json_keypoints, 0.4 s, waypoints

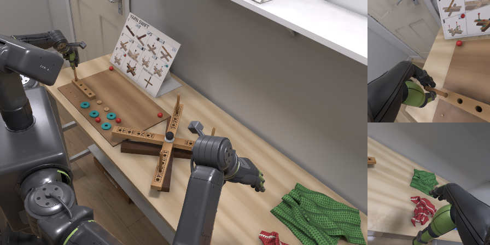R 458 -314 367, 0 0 -100, 100 0 0, 96, tips 15 -12 123, 21 106 124, 4 106 125, -13 107 122, -28 104 102. L 270 750 122, 0 0 -100, -47 -88 0, 7, tips 15 -36 125, 24 -57 126, 6 -59 125, -10 -40 66, -21 -39 59. Base. Camera 74 -659 1023, 39 63 -67, 89 -45 9
{"right": {"points": [458.5, -313.8, 486.6, 400.3, -313.8, 366.7, 516.3, -313.9, 366.5], "thumb": [15.0, -12.0, 123.1], "index": [21.1, 105.7, 124.2], "middle": [4.0, 106.3, 125.3], "ring": [-12.5, 106.7, 121.6], "little": [-28.1, 104.4, 102.2]}, "left": {"points": [270.4, 750.2, 242.1, 263.8, 738.6, 122.1, 276.5, 762.4, 122.1], "thumb": [15.3, -35.6, 124.8], "index": [24.0, -56.6, 126.0], "middle": [6.2, -58.7, 125.3], "ring": [-9.9, -40.2, 65.8], "little": [-21.3, -38.7, 59.3]}, "base": [0.0, 0.0, 0.000]}

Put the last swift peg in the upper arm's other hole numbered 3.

{"right": {"points": [458.5, -313.8, 486.7, 400.2, -313.8, 366.8, 516.2, -313.9, 366.5]}, "left": {"points": [270.4, 750.2, 242.2, 265.4, 741.6, 122.2, 274.8, 759.3, 122.2], "thumb": [15.7, -44.7, 121.7], "index": [22.9, -51.4, 124.1], "middle": [6.2, -54.5, 123.3], "ring": [-9.9, -40.2, 63.8], "little": [-21.1, -38.7, 58.3]}, "base": [0.0, -0.1, 0.000]}
